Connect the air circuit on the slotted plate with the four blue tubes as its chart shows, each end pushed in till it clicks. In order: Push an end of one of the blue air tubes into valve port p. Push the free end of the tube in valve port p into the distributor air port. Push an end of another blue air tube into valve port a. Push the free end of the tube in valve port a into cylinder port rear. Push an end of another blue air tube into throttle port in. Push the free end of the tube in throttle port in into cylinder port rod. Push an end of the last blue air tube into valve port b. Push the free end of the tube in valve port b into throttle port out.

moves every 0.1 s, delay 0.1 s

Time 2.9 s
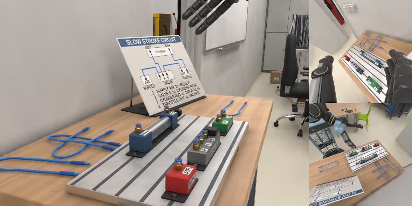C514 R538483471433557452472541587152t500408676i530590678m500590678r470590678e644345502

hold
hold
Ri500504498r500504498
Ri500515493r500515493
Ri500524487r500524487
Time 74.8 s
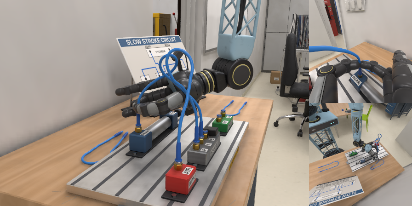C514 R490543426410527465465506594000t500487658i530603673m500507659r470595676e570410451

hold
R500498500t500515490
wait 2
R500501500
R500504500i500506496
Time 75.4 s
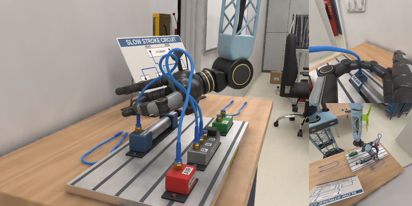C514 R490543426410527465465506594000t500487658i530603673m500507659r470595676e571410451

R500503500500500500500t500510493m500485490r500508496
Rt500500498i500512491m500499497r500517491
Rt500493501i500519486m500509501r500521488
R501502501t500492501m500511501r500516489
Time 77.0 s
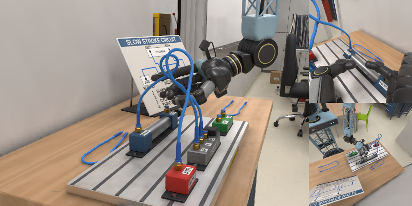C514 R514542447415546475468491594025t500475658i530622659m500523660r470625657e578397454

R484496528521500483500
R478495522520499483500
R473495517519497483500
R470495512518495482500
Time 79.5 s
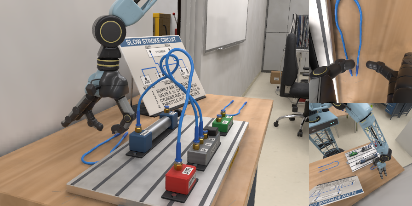C514 R468567458494600502407494537028t500474658i530622659m500525660r470625657e557423477

R500502499t500506500m500495500
R500504499m500495500
R500505498t500500501i500503497m500498500
R500505498500501500500t500502499i500502498m500495498r500498502
R500505499t500499500i500504497m500498500r500499500
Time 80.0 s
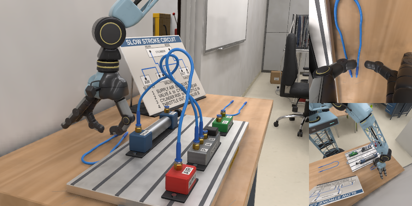C514 R468569457494600502407494537019t500478658i530621660m500520660r470625657e557424477

R500505499500501500500m500499500
R500505499t500503498i500501499m500494497r500498501
R500505499t500501500i500502498m500500501r500504497
R500505499t500502500i500500499m500498500r500505496
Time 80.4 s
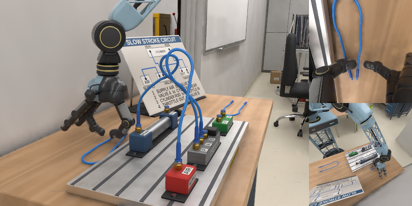C514 R468571456495600502408494539016t500478657i530624658m500517659r470619662e557426476

R500505500t500500501i500501499m500503502r500506495
R500505500i500501499r500504496
R500505500
R500506500
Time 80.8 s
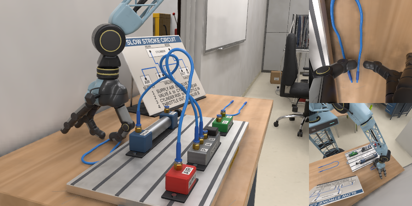C514 R468573456495600502408494539014t500480658i530624657m500517660r470624658e556428476

R501506500r500504496
R500499500
hold
hold
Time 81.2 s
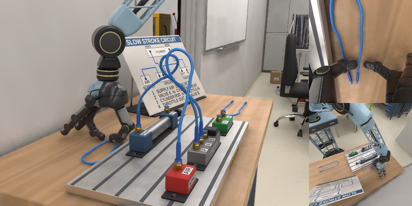C514 R468574456495600502408495538015t500480657i530624657m500518660r470622660e556429476

Rr500504496
hold
hold
R499499503500499500500
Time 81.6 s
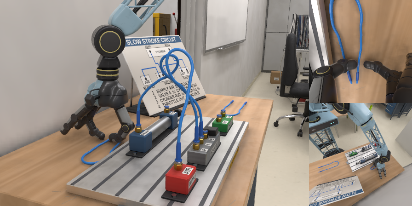C514 R468574456495600502408494539015t500480658i530624657m500518660r470622659e556428476

R498499506500498500500
R498499511500497500500
R499500514500496500500
R501500517500497500500
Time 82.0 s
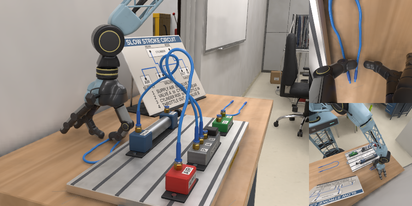C514 R467573459495600502407495535015t500480658i530624657m500518660r470622659e556428477

R502500518500498500500
R503499516500498500500
R504500512
R503500507
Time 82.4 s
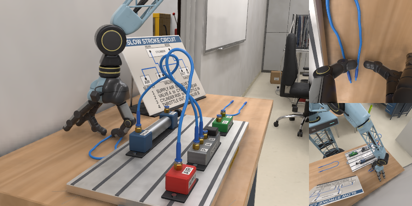C514 R468573466495600502405495532015t500480658i530624657m500518660r470622659e556427482

hold
hold
hold
hold
R500499501500501500500
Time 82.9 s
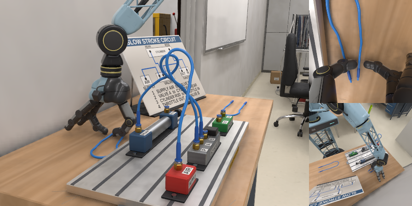C514 R468573467495600502405495532015t500480658i530624657m500518660r470622659e556426483

R500497501500503500500
R501495502500504500500
R502496503
R502497504
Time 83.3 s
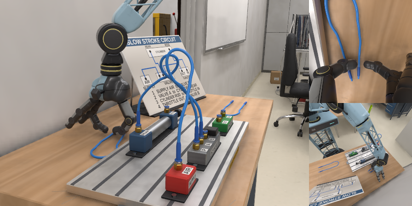C514 R469572468495600502407495536015t500480658i530624657m500518660r470622659e556425483

R502499505
R502499506
R503499506
R503499506
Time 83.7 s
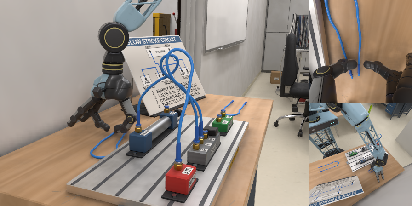C514 R469571470495600502407495536015t500480658i530624657m500518660r470622659e556424484

R503500505
R502500505
R502501505
R502502505
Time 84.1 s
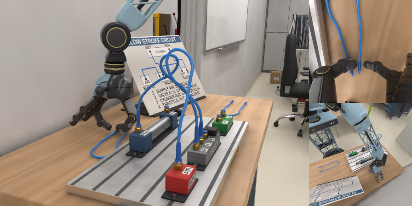C514 R470571472495600502407495536015t500480658i530624657m500518660r470622659e557423485

R502503504
R501504503
R500504502
R500505501
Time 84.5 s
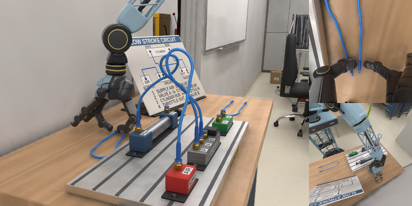C514 R471573473495600502407495536015t500480658i530624657m500518660r470622659e557423486

R500500500
hold
hold
hold
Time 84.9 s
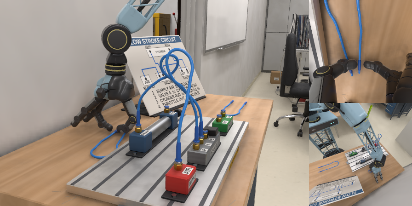C514 R471573473495600502407495536015t500480657i530624657m500518660r470622659e556423486

hold
hold
R501501501
R501503501t500501501m500498500r500503498
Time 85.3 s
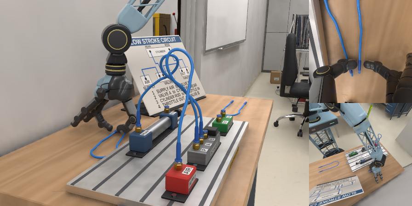C514 R471573473495600502407495536015t500480657i530624657m500518660r470622659e556423486

Rt500504501m500495500
Rm500495500
Rt500504501m500495500
Rt500504500m500495500
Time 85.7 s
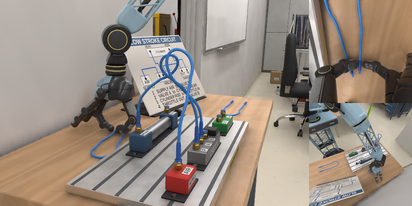C514 R471573473495600502407495536007t500484658i530624657m500514660r470624657e556424486

Rm500495500
Rt500504500m500495500
Rt500502499i500499501m500495497r500499501
R500502500t500508495i500495505m500485491r500494505
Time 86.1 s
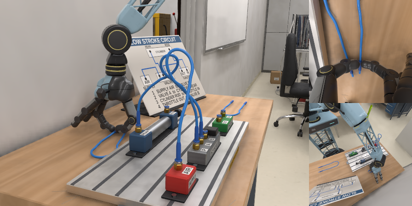C514 R471573473495600502407495536001t500486658i530624657m500511661r470625657e556424486

Rt500513491i500493506m500477484r500493506
R500501500t500515490i500493506m500475482r500492506
R500498500i500492506m500475483r500492506
R500494500i500492506r500492506
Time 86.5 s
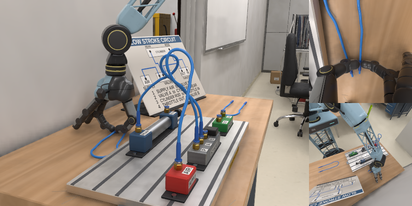C514 R471573473495600502407495536001t500486658i530618663m500510661r470617663e556424486

R500490500t500514491i500492506m500477485r500492505
R500486500t500511493i500492505m500482489r500492505
R500484500t500508495i500492505m500487492r500492505
R500485500i500493504r500492505
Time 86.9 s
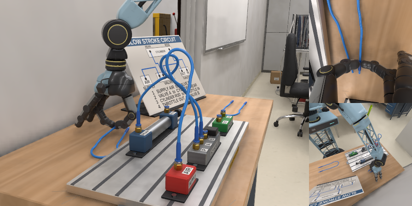C514 R471569473495600502407494536001t500486659i530607670m500510661r470607670e557421486

R500490501i500493504r500492504
Rr500493504
Rr500494503
hold
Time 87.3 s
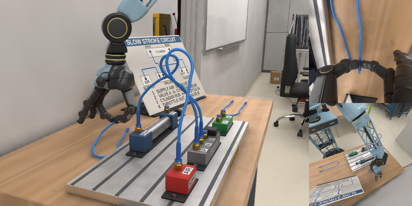C514 R471565474495600502407495536001t500486659i530600674m500510661r470598675e559418487

hold
R500492498
R499484495
R497475492499502503500
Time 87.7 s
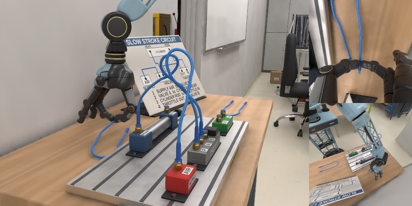C514 R471563473495600502407495536001t500486659i530600675m500510661r470595676e559417486

R496471491498503505500
R493466489496505509500
R492465488493508513500
R492466487491510517500
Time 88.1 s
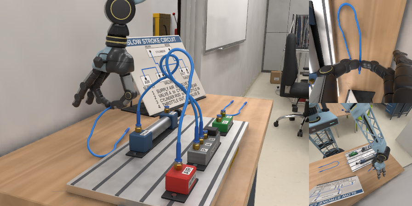C514 R469553469488599499409489540001t500486659i530600675m500510661r470595676e563408485

R492468487490511519500i500499500m500486492
R491470487489512520500
R492472489488513520500i500499500
R494472491488512520500i500497501
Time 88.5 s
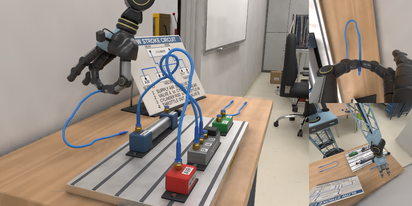C514 R464537463458590489424472559001t500486659i530598675m500510661r470595676e572394486

R497472492487512520500t500510493m500484490
R501471492486511520500t500512492i500497501m500482488
R506471493486511520500t500513491m500480486
R513472496486510520500t500515490m500477484e510488520
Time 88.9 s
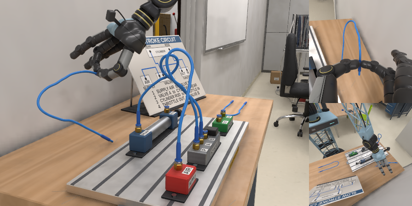C514 R463525459432572483445466576001t500486659i530595676m500510661r470595676e578386490

R520473499485508519500t500516489m500475483e508491523
R527477504484506519500e504496529
R533480508483505520500
R539484511483502519500
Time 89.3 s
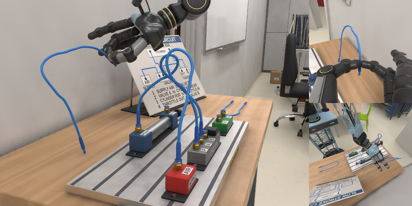C514 R472513460414546480464471589000t500486659i530594676m500510661r470595676e582381498

R543486513483499518500
R547488516484495517500
R551491516485492515500
R553495515487488513500
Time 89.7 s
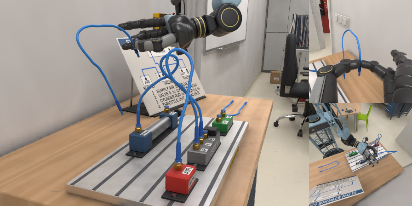C514 R490507466406519471468483593000t500486659i530594676m500509661r470595676e581384513

R555498513489485511500e494523540
R555505511492482509500e494524538
R555509509493480507500e494526536
R554514507495479504500
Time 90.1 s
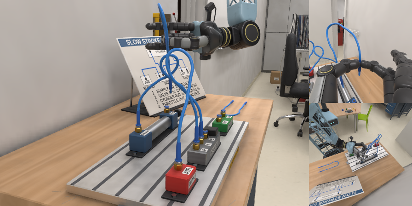C514 R513506470413502451451490586000t500486659i530594676m500509661r470595676e580391529

R554518505497479502500
R555521502499480501500
R556523501499482500500
R556526502500486500500
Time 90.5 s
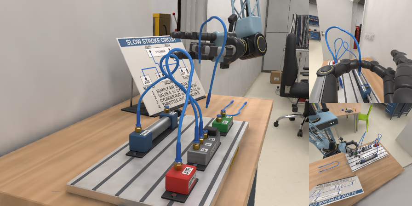C514 R537513471429498429430491571000t500486659i530594676m500509661r470595676e578399540

R555529502500490499500e488535519
R547534503500494499500e486544519
R534539505e485551519
R514541507e486549515
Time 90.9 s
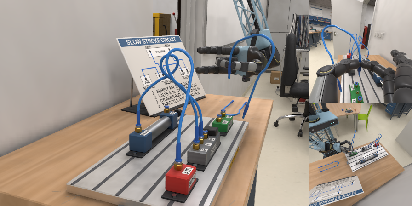C514 R558525473437498422423492563000t500486659i530594676m500509661r470595676e574413549

R498539506e488541508
R490532504
R490524504
R492515504
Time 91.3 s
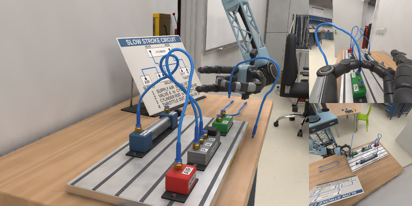C514 R557539475438498422422492562000t500486659i530594676m500509661r470595676e569431553

R494508503t500515490m500478485r500499500
R497503501t500512492i500498501m500483489r500497501
R499501500t500508495i500497501m500488493r500496501
Ri500498501r500499500
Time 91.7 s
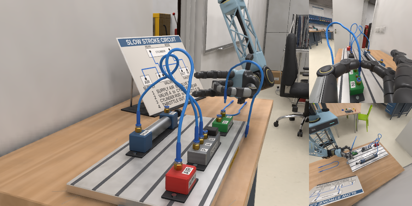C514 R555542476438498421422492562000t500486659i530594677m500509661r470593677e568434554

Ri500501500r500501500
hold
hold
hold
R499500500 B499500500
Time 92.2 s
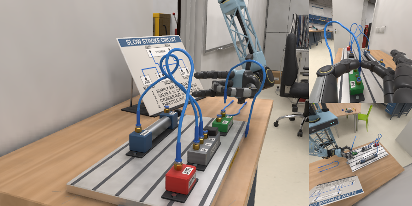C514 R555543476438499422422492562000t500486659i530594677m500509661r470593677e568434554

R497500501r500501499 B497500500
R496499501 B496500500
R495499501 B495500500
R493500501 B493500500
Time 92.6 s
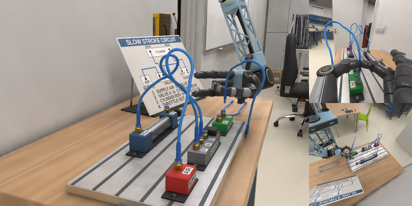C514 R555542476438499422422492562000t500486659i530594677m500509661r470594676e569434553

R492500501 B492500500
R491499501 B491500500
R489500501 B489500500
R488500501 B488500500
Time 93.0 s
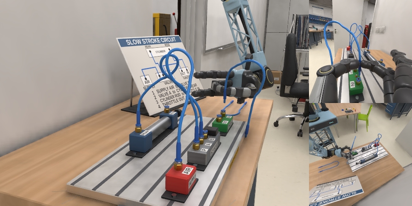C514 R555542476438499421422492562000t500486659i530594677m500509661r470594676e572433552

R489500502 B487500500
R487500502 B486500500
R486500502 B486500500
R486500502 B485500500
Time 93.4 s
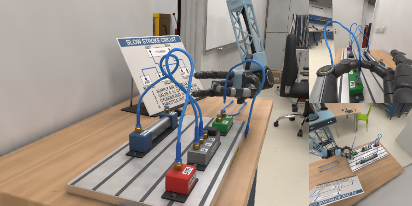C514 R555542476438498421422492562000t500486659i530594677m500509661r470594676e578431551

R484500503 B484500500
R484500503 B483500501
R484499502 B483500501
R483500502e498498494 B483500500
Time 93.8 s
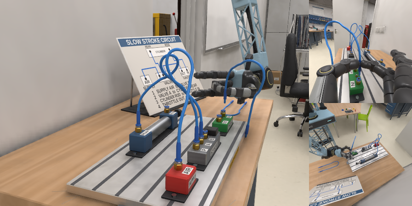C514 R555543476438499421422492562000t500486659i530594677m500509661r470594676e584430549

R482500502 B483500500
R483500502 B483500500
R483499502 B482500500
R483500502 B482500500
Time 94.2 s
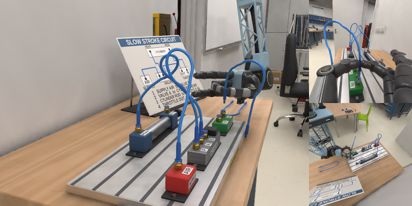C514 R555543476438499421422492562000t500486659i530594677m500509661r470594676e591429546

R484500502 B483500500
R484500502 B484500500
R484500503 B484500500
R485500503 B484500500
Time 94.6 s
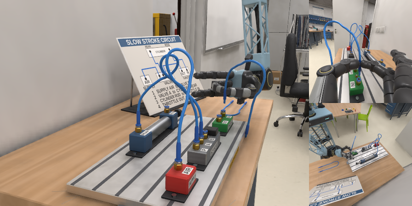C514 R555543476438499421422492562000t500486659i530594677m500509661r470594676e597429544

R486500502 B485500500
R486500502 B486500500
R487500502 B487500500
R488499502 B488500500
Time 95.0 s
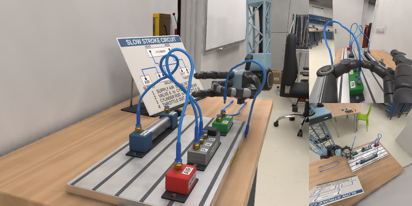C514 R555543476438499421422492562000t500486659i530594677m500509661r470594676e603429542

R490500502 B489500500
R490500501 B490500500
R492500501 B491500500
R493500501 B493500500
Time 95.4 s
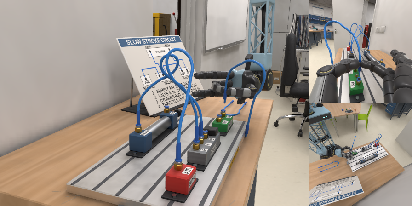C514 R555542476438499421422492562000t500486659i530594677m500509661r470594676e608429541

R494500501 B494500500
R495500501 B495500500
R497499500 B496500499
hold
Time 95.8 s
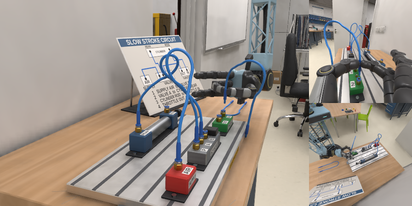C514 R555542476438499421422492562000t500486659i530594677m500509661r470594676e610429540

R499500500
hold
hold
hold
R497502499497500498500
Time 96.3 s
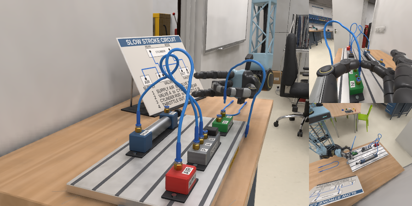C514 R555542476438499422422492562000t500486659i530594677m500509661r470594676e611429540

R495505498495500495500
R495508499495500495500
R497507500497500497500
R499507500498500499500
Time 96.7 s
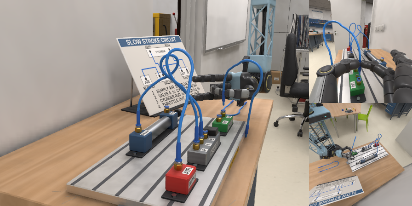C514 R553544476438498422422499562000t500486659i530594677m500509661r470594676e610432541

R500506500
R501506501
R501505501
R500504501
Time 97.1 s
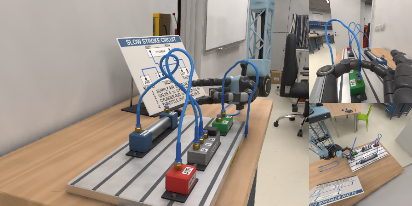C514 R553547476438497422422501562000t500486659i530594677m500509661r470594676e609435541

R500504501
R501503501
R502502502
R502502502t500510493m500486491
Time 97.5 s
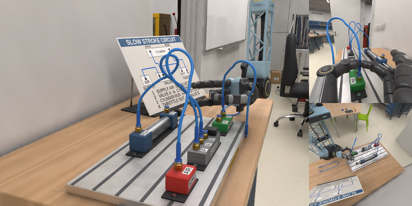C514 R553548476438497422422501562000t500486659i530594677m500509661r470594676e609436542

R502502502t500512492m500484489
R501501502t500513491m500481487
Rt500514490m500479486
Rt500516489m500477484
